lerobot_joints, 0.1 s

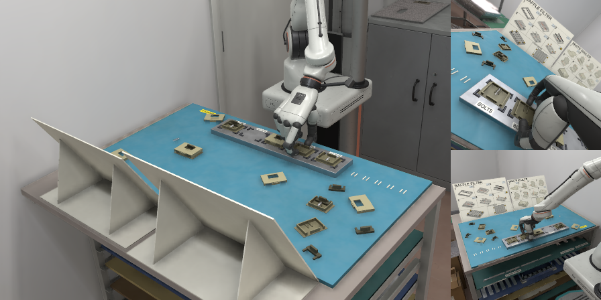R joints -43 3 135 -75 31 94, 469 273 27, 3 2 -100, 100 0 3, 23, tips 24 36 155, 24 97 156, 9 64 89, -14 61 79, -31 59 72. Torso joints 428. Base. Camera 1700 1137 904, -63 -60 -50, -66 75 -7
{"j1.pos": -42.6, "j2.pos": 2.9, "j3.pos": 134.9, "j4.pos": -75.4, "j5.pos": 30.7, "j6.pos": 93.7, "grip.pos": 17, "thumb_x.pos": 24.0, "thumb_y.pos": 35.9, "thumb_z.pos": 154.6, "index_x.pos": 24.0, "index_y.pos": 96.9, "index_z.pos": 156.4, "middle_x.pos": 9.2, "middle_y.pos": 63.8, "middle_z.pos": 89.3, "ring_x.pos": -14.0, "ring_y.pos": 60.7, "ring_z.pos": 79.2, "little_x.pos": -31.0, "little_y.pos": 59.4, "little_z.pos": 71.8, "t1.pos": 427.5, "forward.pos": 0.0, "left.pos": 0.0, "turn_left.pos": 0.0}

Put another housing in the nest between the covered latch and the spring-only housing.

{"j1.pos": -42.7, "j2.pos": 2.9, "j3.pos": 134.9, "j4.pos": -75.5, "j5.pos": 30.8, "j6.pos": 93.8, "grip.pos": 16, "thumb_x.pos": 24.0, "thumb_y.pos": 35.9, "thumb_z.pos": 154.6, "index_x.pos": 24.1, "index_y.pos": 96.9, "index_z.pos": 156.4, "middle_x.pos": 9.3, "middle_y.pos": 63.2, "middle_z.pos": 89.7, "ring_x.pos": -14.3, "ring_y.pos": 61.1, "ring_z.pos": 78.9, "little_x.pos": -30.3, "little_y.pos": 59.1, "little_z.pos": 72.3, "t1.pos": 427.4, "forward.pos": -0.1, "left.pos": 0.0, "turn_left.pos": 0.0}
